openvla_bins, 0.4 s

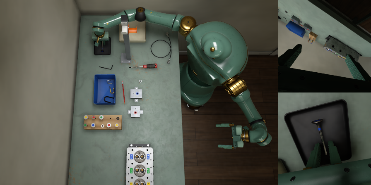R -273 -366 1559, -5 28 96, -100 3 -5, 20. L 459 248 1206, -85 8 52, 13 99 5, 110. Base. Camera 1447, 0 -24 -97

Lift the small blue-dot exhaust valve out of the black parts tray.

128 128 129 128 128 128 46 128 128 128 128 128 128 255 128 128 128
